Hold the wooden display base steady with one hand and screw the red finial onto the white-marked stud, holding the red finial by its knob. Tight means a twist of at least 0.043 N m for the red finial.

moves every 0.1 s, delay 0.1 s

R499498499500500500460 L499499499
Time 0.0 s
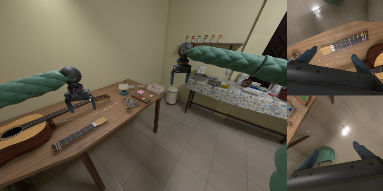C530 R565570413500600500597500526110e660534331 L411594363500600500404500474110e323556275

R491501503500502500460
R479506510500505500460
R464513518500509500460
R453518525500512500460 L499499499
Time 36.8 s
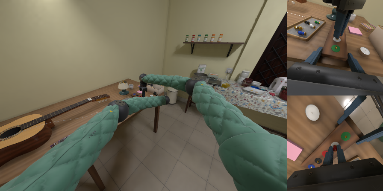C530 R500638475499600500519500402013e579560377 L511644465431542559565500576080e467580343

R499498498500558500500
R499498498501557500500
R500498498500557500500
R500498498500558500500
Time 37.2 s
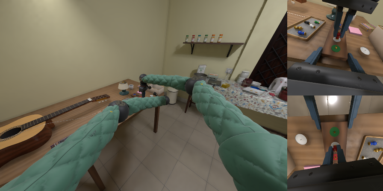C530 R500639475500600500442500419013e578560377 L511644466431542559566500576080e467580343

R500498498500557500500
R499498498500557500500e486504503
R499498498500557500500
R499498498500558500500
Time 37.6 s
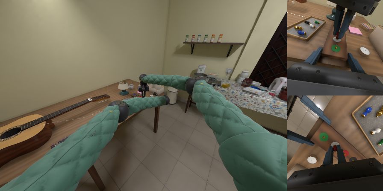C530 R500639475500600500401500486013e578559377 L511644465431542559565500576080e467580343

R500498499500558500500
R500498499499557500500
R500498499500557500500
R499498498500558500500e486503502
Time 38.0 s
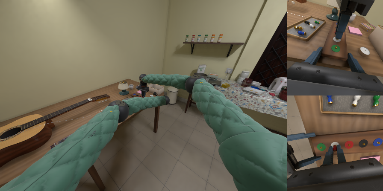C530 R500638475500600500422500563013e578557377 L511644466431542559565500576080e467580343

R500498499500557500500
R499498499500557500500
R500498498500557500500
R500498498500553500500
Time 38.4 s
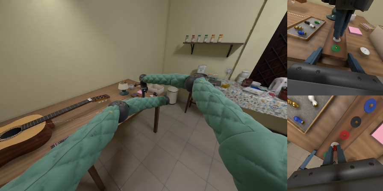C530 R500639475500600500492500600013e577555377 L511644466431542559565500576080e467580343

R500498498500534500500
hold
hold
R499498499499500500510
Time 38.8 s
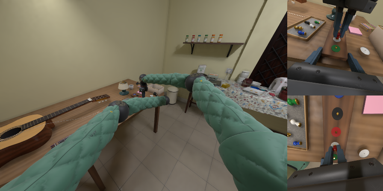C530 R500639475500600501541500591013e577554377 L511644465431542559565500576080e467580343

R499498499499500500508
R499498499500500500500
hold
R500498498
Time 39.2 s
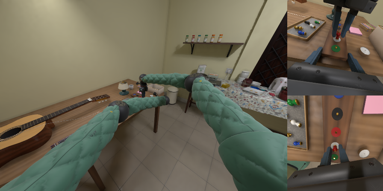C530 R500639475500600500541500591021e577555377 L511644465431542559565500576080e468580343

R500498498500486500500
R500498498500464500500
R500498499500448499500
R500498499500442499500
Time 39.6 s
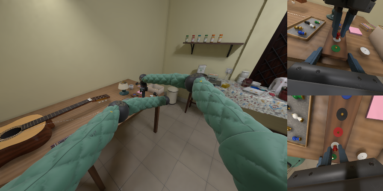C530 R500639475500600500520500598021e577555377 L511644466431542559565500576080e468580343

R499498499500442500500
R499498498500442500500e489510501
R499498498501442500500
R499498499501443500500
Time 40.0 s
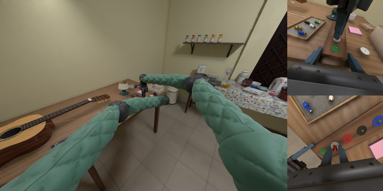C530 R500639475500600499442501582021e577557377 L511644465431542559565500576080e467580343

R500498499500443500500
R500498499500441500500
R499498498500442500500
R499499498500442500500
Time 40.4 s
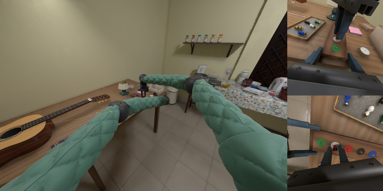C530 R500639475500600500401500514021e578558377 L511644465431542559565500576080e467580343

R500499498500442500500
R500498499500443500500
R499497499500442500500e488509501
R499498499500442500500
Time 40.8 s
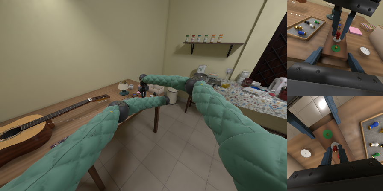C530 R500639475500600500422500438021e578560377 L511644465431542559565500576080e467580343

R499497499501442500500
R500497499501442500500
R500498498500442500500
R500499499500442500500
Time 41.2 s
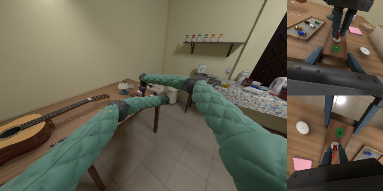C530 R500638475500600500492500400021e579560377 L511643465431542559566500576080e467580343

R499498499500442500500e485508503
R500498498500443499500
R499498498500443499500
R500500498500442500500
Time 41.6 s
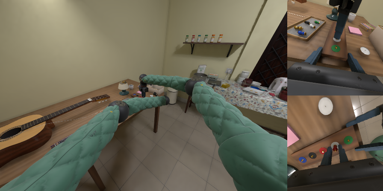C530 R500639475500600500567500426021e578562377 L511645465431542559565500576080e468581342

R499498499500442500500
R500497499500443500500
R499498498500449500500
R500498499500469500500
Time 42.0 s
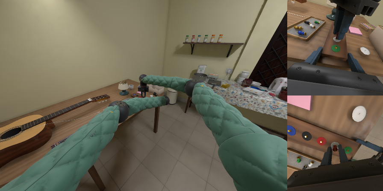C530 R500639475500600500600500498021e579563377 L511645466431542559565500576080e468581343

hold
hold
hold
R499498498500500500489
hold
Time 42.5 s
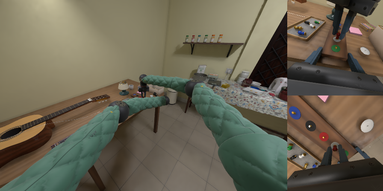C530 R500639475500600500597500525021e579564377 L511645466431542559565500576080e468581343

hold
R500498499500500500494
hold
hold
R500498499501507500500
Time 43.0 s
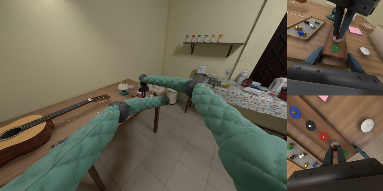C530 R500639475500600499597500526014e579564377 L511645466431542559566500576080e468581343

R500498499501527500500
R500498499500546500500
R500498499500556500500e485502503
R499498499500558500500
